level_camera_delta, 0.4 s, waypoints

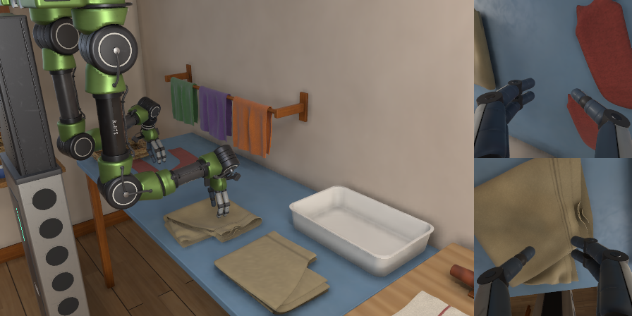R -87 726 1314, -3 100 7, 43 7 -90, 55, tips 0 -37 146, 12 36 147, -12 36 146. L -363 685 1682, 23 95 -20, -57 30 76, 56, tips 0 37 145, 12 -36 146, -12 -36 147. Base. Camera 811, -1 38 93, 100 3 0

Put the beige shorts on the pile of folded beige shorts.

R421513538483489487501t500500500i500501500m500501500 L645500424500504509501t500500500i500500500m500500499
